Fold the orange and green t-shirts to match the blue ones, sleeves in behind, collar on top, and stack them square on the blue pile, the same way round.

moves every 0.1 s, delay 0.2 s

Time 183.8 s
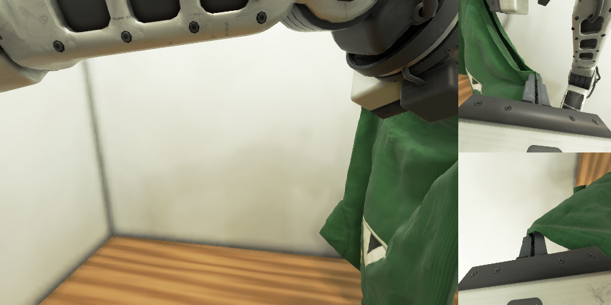C514 R576501356493563578490577437003e613502261 L568503298589542518536460416003e449492282 E497514

R506505501498506506500 L505499494502499504500
R504504501499504504500 L503499496501499503500
L501500498
R500500500
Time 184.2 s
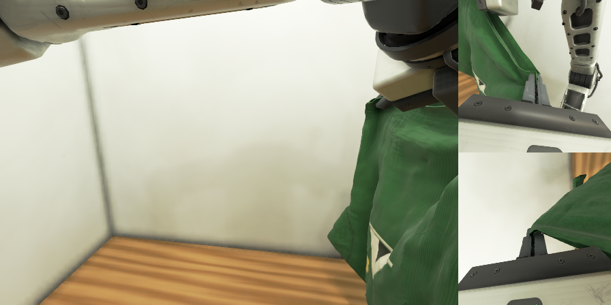C514 R579503357494564576476574436003e614503261 L570503295586547521540465415003e452490279 E497514

R500499500500500500500
hold
hold
hold
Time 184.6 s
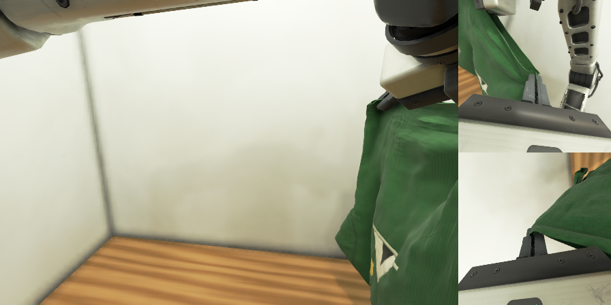C514 R579503357495564576475573437003e614503261 L570503295585547521540465415003e452489279 E497514

E490505
E465520
E431539
E402556
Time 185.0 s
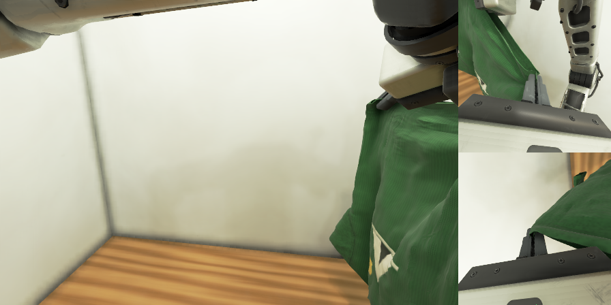C515 R576503359493564576477573436003e613503263 L568503297585547523542465416003e451489278 E496515

E388564
E393561
E418547
hold
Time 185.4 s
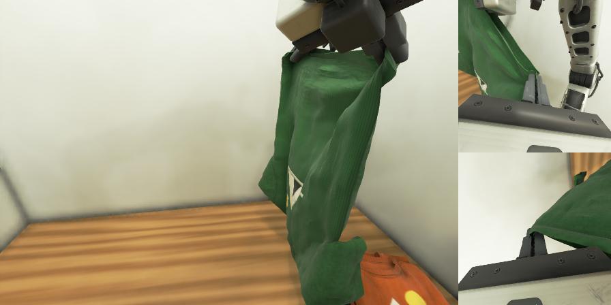C528 R519497378464564568503573432003e590498304 L536498317569547554571465439003e435484254 E473528

hold
hold
hold
hold
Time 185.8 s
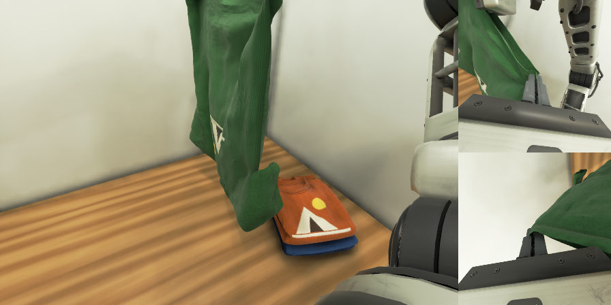C535 R485495378450564558518573435003e571495322 L515495323556547568583465456003e431481240 E460535

hold
hold
hold
hold
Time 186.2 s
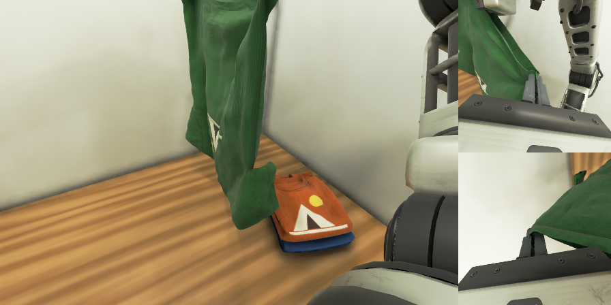C535 R485495378450564558518573435003e571495323 L515495324555547568583465457003e431481239 E460535

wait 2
R499510498501499499500 L500509496499500500500
R498520495501498497500 L500519491498499500500
R496524494501497496500 L499524488497498499500
R493523492502496497500 L496524487496498499500
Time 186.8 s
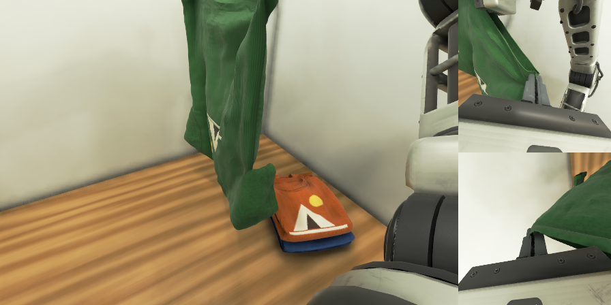C535 R485497378450564558520574435003e572496323 L515497322555548568583465457003e430481238 E460535

R489523490502495497500 L491522487495497499500
R485521489502495497500 L486521486494496499500
R478519486501495497500 L480519483493495498500
R472518483501495497500e486492501 L474518480492494498500
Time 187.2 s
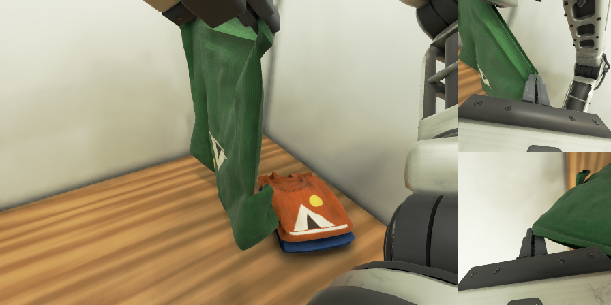C535 R481507374450565556528574439003e572499324 L512507317553551568584461463003e426479233 E460535

R470519482501495497500 L471519480491494498500
R470521482501495498500 L471522480491493499500
R471525483500495498500 L472525482490491499500
R472527483500495498500 L472528482490489499500
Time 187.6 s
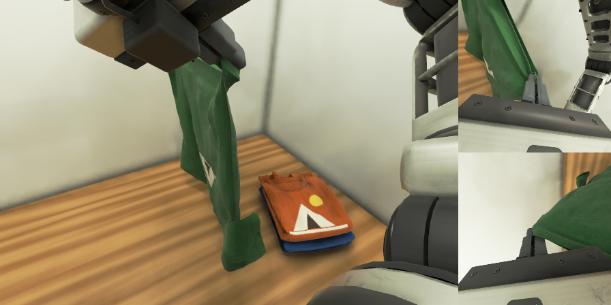C535 R469515367449567554535574442003e566496326 L501516309549557566586455475003e419479225 E460535

R472529484500495498500 L472530482490489499500
R471532484499495498500 L472532482490489499500
R471534484499495498500e475498504 L472534483489488500500
R471535484500495498500 L471535483489488500500
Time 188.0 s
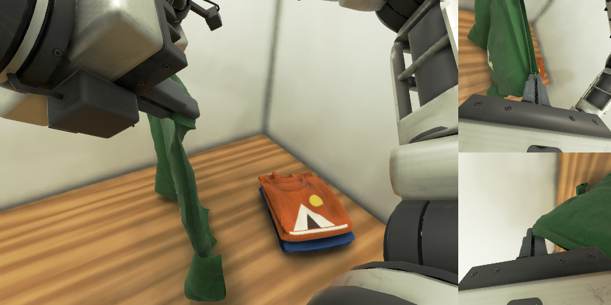C535 R457528359447569550542572445003e556496328 L489528301540565564587451496003e415478217 E460535

R471536483500495498500 L471536482489488499500
R471537483499495498500 L471537482489488499500
R471536484499495499500 L471537483489487499500
R471536484500496499500e466507502 L471537483489487500500
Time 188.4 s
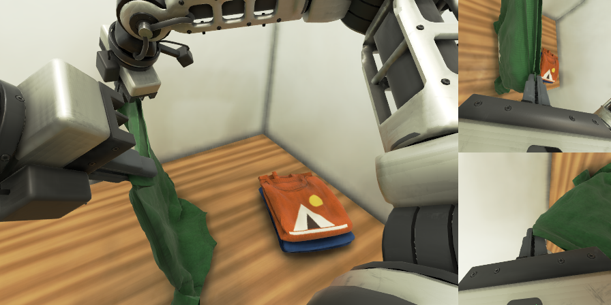C535 R444543352446571545548570447003e544497330 L476543294530574560585451519003e412478212 E460535

R471535484499496498500e465508500 L471536483489487500500
R470533484499496499500e467517503 L471535483489487500500
R471532485498497500500e470524505 L472533483490486502500
R473531486497499501500e471524503 L473532483490486503500
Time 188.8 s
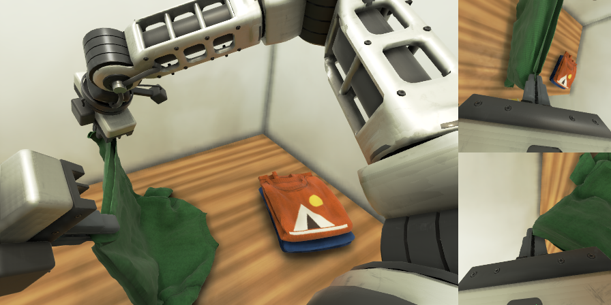C535 R431559344445573540553568449003e529501331 L463559287519583552579455542003e411478210 E460535

R474530486497499502500e473528503 L474532484490486503500e497505509
R474530486497499502500e475531502 L475532484490485503500e491512512
R474530487497499501500e476534500 L475531485491485504500e486517512
R475528487497500501500e478537499 L475529485491486504500e481522511
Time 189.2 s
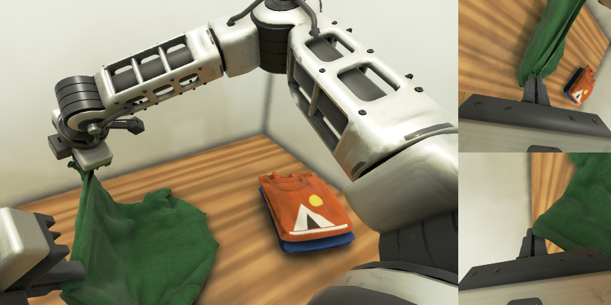C535 R419573338443574536553566448003e517513332 L452572280506590543569465564003e410480213 E460535

R476527488497500501500e480539498 L475529485491486503500e478527509
R476527488498499501500e481540495 L476529486491487503500e478529508
R476527489498499501500e482540492 L476528486492487503500e478532505
R477525489497500502500e481533489 L476526486492487503500e479534502
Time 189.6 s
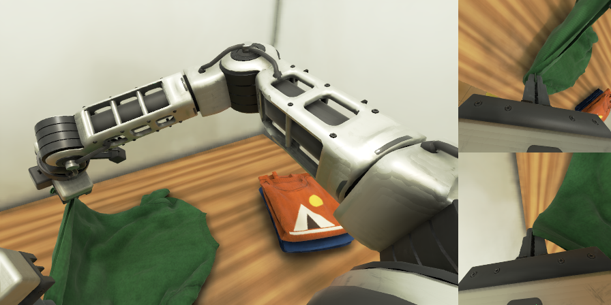C535 R409585331442575532553564445003e508530331 L441585273494595532555477580003e401491217 E460535

R477524489 L476526486492487503500e480535500
R476523488498499501500 L477525486492488503500e481535497
R477523488497499501500 L477524486492488502500e483535494
R477522489497501502500 L476523486493489502500e487530492
